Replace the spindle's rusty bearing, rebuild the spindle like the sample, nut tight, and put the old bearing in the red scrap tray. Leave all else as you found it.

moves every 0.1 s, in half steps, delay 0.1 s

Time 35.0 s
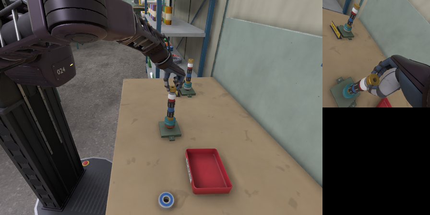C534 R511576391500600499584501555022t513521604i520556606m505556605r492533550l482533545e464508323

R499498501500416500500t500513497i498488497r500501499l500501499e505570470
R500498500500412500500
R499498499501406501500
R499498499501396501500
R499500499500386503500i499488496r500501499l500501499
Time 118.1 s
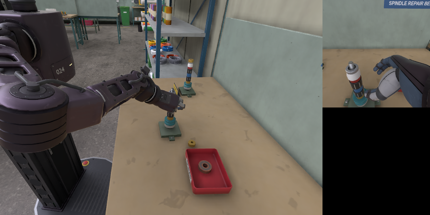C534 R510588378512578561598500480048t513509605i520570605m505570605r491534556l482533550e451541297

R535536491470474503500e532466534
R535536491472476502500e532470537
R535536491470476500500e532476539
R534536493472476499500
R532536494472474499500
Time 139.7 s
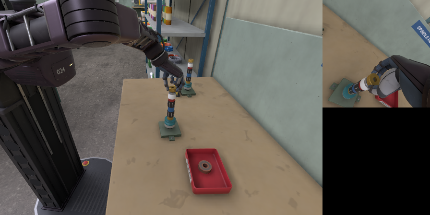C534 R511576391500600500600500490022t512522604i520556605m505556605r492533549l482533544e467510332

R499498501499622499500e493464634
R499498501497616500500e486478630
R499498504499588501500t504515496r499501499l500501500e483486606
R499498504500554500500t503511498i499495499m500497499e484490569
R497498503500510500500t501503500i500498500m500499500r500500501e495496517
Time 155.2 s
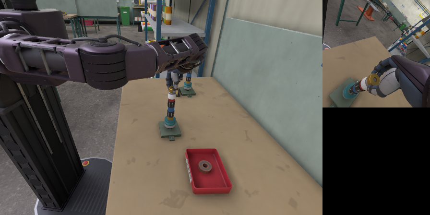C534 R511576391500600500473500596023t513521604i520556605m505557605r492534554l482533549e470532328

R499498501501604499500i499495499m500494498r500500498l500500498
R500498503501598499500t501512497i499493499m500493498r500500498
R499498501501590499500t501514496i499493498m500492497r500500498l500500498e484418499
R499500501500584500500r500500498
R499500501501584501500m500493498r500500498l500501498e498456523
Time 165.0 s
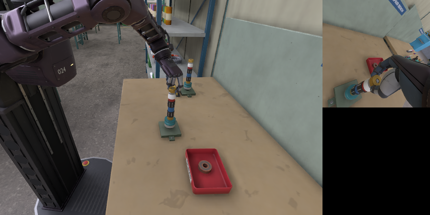C534 R512577393501600500568499427018t506523603i520550604m508558606r492535547l482535543e467503355

Rt513521494i499494498m497486495
Rt503505499i500499499m499496499
Rt497498500i500502500m500501500
R491498492t491493500i500505500m501504500
Rt493491500i500508501m500506500r500499501l500500501
Rt499490499i500513500m499510499r500499503l500498502
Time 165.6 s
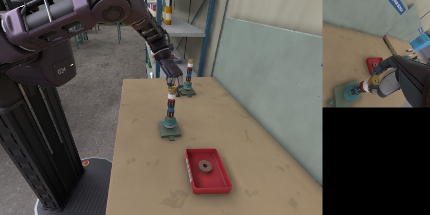C534 R512576393501600500567499426024t510520604i521553605m508560606r492535547l482535543e467503355

Rt503493500i499513500m498506499l501497503
Rt504497500i499508500m498501499r500499506l500499503
Rt504500501i499501500l500500502
Ri500498500l500500502
R499498501500498500500t502501500r500500502
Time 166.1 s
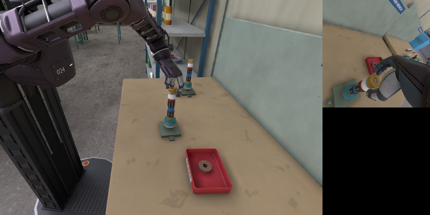C534 R512576392500600500567500426042t511512604i520567605m506567605r492533553l482534546e467503355

R499498501500490500500t501501500
R497500500500480500500r500500501l500500501
R497500500500464500500l500500501
R497498500500450500500l500500501
R497498500500444500500l501500502
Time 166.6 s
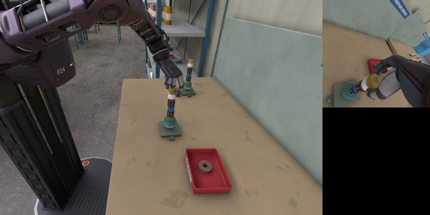C534 R512577392500600500576500435039t512513604i520565605m506566605r492533555l482533548e467502352

R497498500500442500500t500505500i500495500m499496500
R497498500500442500500
R499498501500442500500m500496500e498514439
R499500501500444500500t500504500i500496500m500496500e502532432
R497500500501448499500t500504500i500496500m500496500
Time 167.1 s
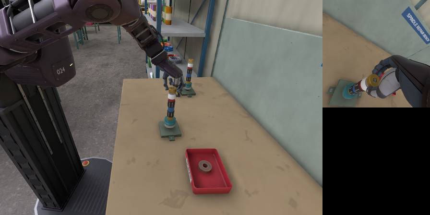C534 R511576392500600499598500480031t513518604i520561605m505562605r492533555l483533550e466502339

R497500500501460499500t500504500i500496500m500496500
R499500501500480500500t500499500i500496500m500496500
R500500503500508500500i500501500m500496500
R497500503500530500500i500501500m500496500
R497498503500542500500t500503500i500499500m501500500
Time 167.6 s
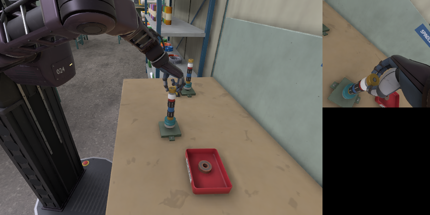C534 R511576391501600500600499505026t513518605i520557605m505557605r492533555l483533550e466506331

R497498503500546500500t501514497i499493499m500495498r500501499l500500499
R497500503500548500500t501519495i499491498m500493497r500500497l500500498
R497500503500548500500t502515496m499493497e503486551
R499500501500548500500t503517495i499492497m499491496l500500498e496470561
R497498500500548500500t505519494i498491497m499489496r500500498l500500498e493470561
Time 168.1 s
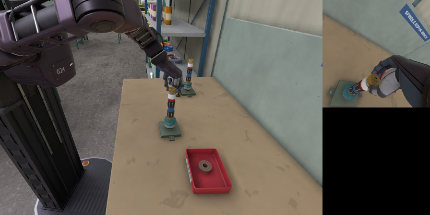C534 R511577392500600500594500467022t511521604i520555605m506557605r492534553l482533548e468505340

R499498499500548500500t506522493i498490497m499487495r500500498
R497498497500548500500t507525491i498489497m499485494r500500498l500500498
R497498497500544500500t509527489i498488496m499483493r500500498
R496498496497538500500t511528489r500500498l500501498e499500537
R494498497497524500500t513528489m498482492r500501498
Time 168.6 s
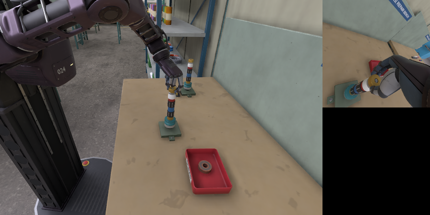C534 R512577392501600501574500433020t506522603i521552604m506558605r492533550l482533546e467503352

Rt515528489l500501498
R494498495
Rt517527489r499501499
Rt515525490m501484493
Rt507512498i498495499m501493498
Rt499500500i500501500m500501500r501499501
Rt499497500i500503500m499503500
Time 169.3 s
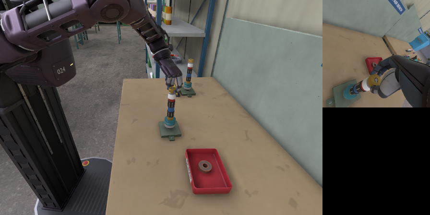C534 R512577392501600499567499426019t506523603i522553605m505558605r491535548l482534543e467502356

Rt500496500i500504500m499504500
Rt503490500i500509500m500509500r500500502l500499502
Rt506491501i499511500m501505500r499500503l500499504
Rt506495501i498507501r499499503
Rr500499503
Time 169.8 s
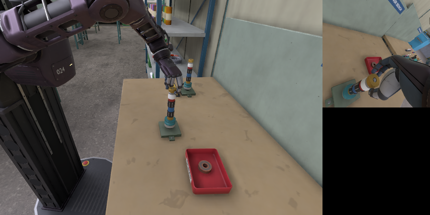C534 R511576391501600499567499425037t508514604i522562605m504566605r492534550l482534545e467503355

Rt502501500i498500500r500500502l500500501
Rr500500502l500500501
R497498500500494500500t501500500l500500501
R497498500500486500500r500500502l500500501e503504481
R499498501500470500500l500500501
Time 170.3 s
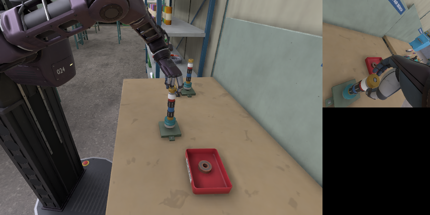C534 R511576391500600499569499427039t512513604i520565605m505565605r492533554l482533548e467502355

R499500501500456500500l501499502
R497500500500446500500r500501501
R497500500500444500500t500502500i500498500m500498500
R497498500500442500500t500505500i500495500m500495500
R499498501500442500500
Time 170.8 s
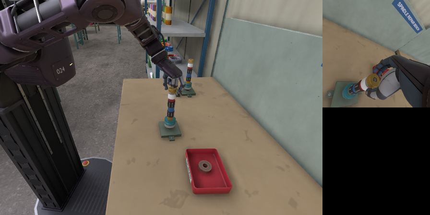C534 R511577391500600499592499461038t512514604i520564605m505564605r492534556l482532550e467502346

R499498501500444500500t500505500i500495500m500495500e497518438
R500500500500444500500t500504500i500496500m500495500e498530434
R499500499500454500500t500504500i500496500m500495500
R499500499500468500500t500499500i500496500m501495500
R499500501500494500500i500495500m501495500
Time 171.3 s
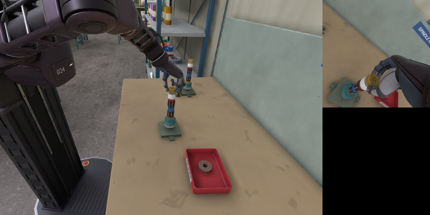C534 R511576391501600499600499505025t513520605i520558605m505557605r492534556l482532550e466506332

R499500504500520500500i500501500m500495500
R496500504500538500500t501509498i499496499m500496498r500500499
R496500504500546500500t502522494i499491497m499492496r500500498l500500498
R495498503500548500500t503531489i498485495m499486493r500500497
R497498503500548500500t505530489m499485493l501500498e505490545
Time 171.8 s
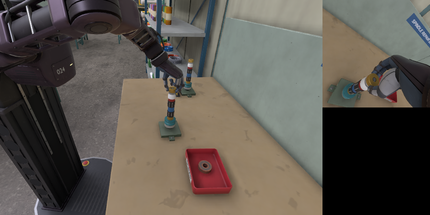C534 R511577391500600500599500483021t510521604i520556605m505555605r492534554l482532549e467506335

R497498503500548500500t507529489i498485495m499483492r500500498l501500498e499474555
R497498500500548500500t510529489r500500498e495470560
R496498502500550500500t513529488r500500498l500500498e495478557
R494498500500550500500t515529489r500500498l500500498
R496498502500548500500
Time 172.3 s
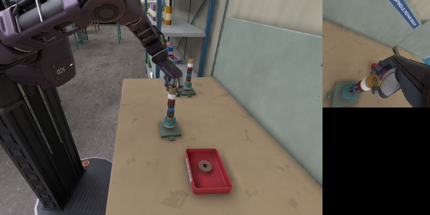C534 R511577391500600500584500445017t503524603i522554605m504554605r492534551l483533546e467502347

R499496501500544500500t518528489i495485494r500500498l500500498
R497496503500530500500e499500528
Rt519527488i496483493m501488494r499501498l500501499
Rt511526489i497486495m501489495l500501499
hold
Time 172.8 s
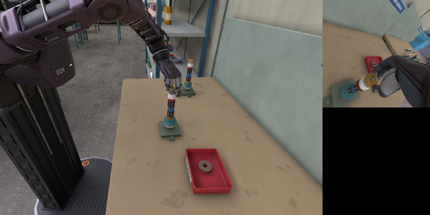C534 R511577390500600500567500426014t505526603i521555605m505551604r492534549l482533544e467502354

R502496510501500499500
Rt511524490r500501499l500501499
hold
Rt511522492i497487496m499490495l500501500
Rt511512497i498494498m499497498r500500501l500500501
R502498510t510495502i499504500m500508500r500499505l501499505
Rt510485503i500510500m500514501r500499504l500499504
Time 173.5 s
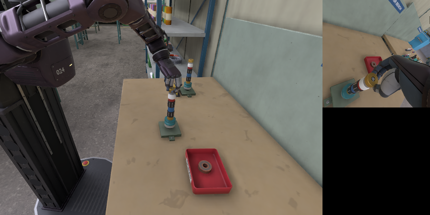C534 R511577390501600500566499425012t502529602i520555605m505551604r491535548l482535543e467502355

Rt512484503i500510500m501514501l500499505
Rt511486501i500508500m500509501r500500502
Rt503495500i500502500m500503500l501499502
Rt499500500r500500502l501500501
R497498500500498500500m500499500r500500502
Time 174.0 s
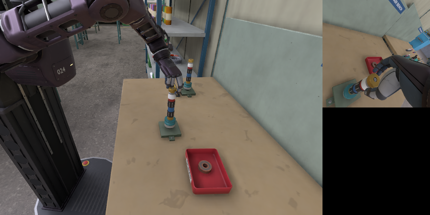C534 R511576392501600500567500426042t515512604i520566605m505566605r492534553l482533549e467502355

R499498501499490501500e502504491
R499498501499480501500
R499500501500464500500r500500501
R499500501501450499500
R497498503500444500500
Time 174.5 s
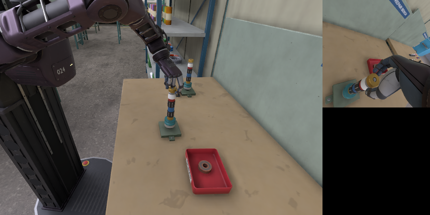C534 R511576391500600500576500435039t513513605i520565605m505565605r492534555l482533550e467502351

R497498503500442500500t500505500i500495500m500495500
R497498503500442500500
R499500501500442500500t500505500m500495500e498514442
R499500501500444500500t500505500i500495500m500495500e502532435
R500500503500448500500t500504500m500495500e502540438
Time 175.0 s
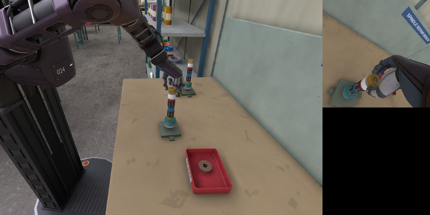C534 R511576392500600500598500480030t513518605i520561605m505560605r492534555l482533550e466502339

R500500503500462500500t500504500i500496500m500495500
R499500501500478500500t499500500i500495500m500500499
R497500503501504499500m500501500
R497500503500524500500t500510497i499497499m500495498
R497500503500536500500t502521494i498493498m500489497r500500498l500500498
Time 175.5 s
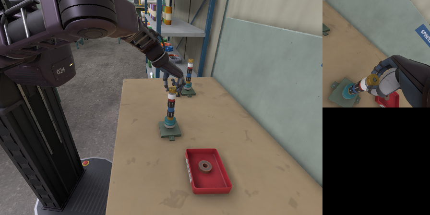C534 R511576391500600500600500506025t513519605i520556606m505558605r492534555l482533550e466507330

R497500503500540500500i498492497m500490497e505488539
R500498503500540500500t505522493i499491497m500489496r500500498
R500498503500540500500t507524492i499489497m499487495r500500498l501500498e502486542
R499498501500542500500t509527490i498488496m499486494r500500498e500480548
R499498501499542499500t511530488i498488496m499484493r500500498l501500498e497476551
